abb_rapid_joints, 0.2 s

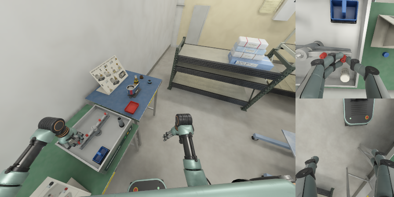R joints -3 -6 109 -6 -106 -92, 396 -213 954, 0 0 -100, 0 100 0, 126, tips 0 -75 146, 12 74 147, -12 74 147. L joints -6 46 106 46 -95 -17, 392 427 995, 0 0 -100, -88 47 0, 5, tips 0 11 145, 12 -11 146, -12 -12 146. Torso joints 900. Base. Camera 132 -4 1661, 67 -5 -74, -7 -100 0
T_ROB_R: MoveAbsJ [-3.0,-5.5,109.3,-5.8,-106.2,-91.9], vmax, fine, tool0;
T_ROB_R: g_MoveTo 126.1;
T_ROB_R: Set_thumb [0.0,-74.9,145.6];
T_ROB_R: Set_index [11.5,73.6,146.7];
T_ROB_R: Set_middle [-11.5,73.6,146.7];
T_ROB_L: MoveAbsJ [-6.4,45.9,106.0,45.5,-94.5,-16.7], vmax, fine, tool0;
T_ROB_L: g_MoveTo 4.9;
T_ROB_L: Set_thumb [0.0,10.6,145.0];
T_ROB_L: Set_index [11.5,-11.2,146.3];
T_ROB_L: Set_middle [-11.5,-11.7,145.9];
Set_torso [900.5];
Set_base [0.0,0.0,0.0];

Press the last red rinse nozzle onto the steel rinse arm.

T_ROB_L: MoveAbsJ [-6.9,45.5,105.4,45.1,-93.7,-17.2], vmax, fine, tool0;
T_ROB_L: g_MoveTo 0.0;
T_ROB_L: Set_thumb [0.0,1.9,141.6];
T_ROB_L: Set_index [11.5,-3.1,143.2];
T_ROB_L: Set_middle [-11.5,-5.5,143.7];
Set_base [0.0,0.2,0.0];
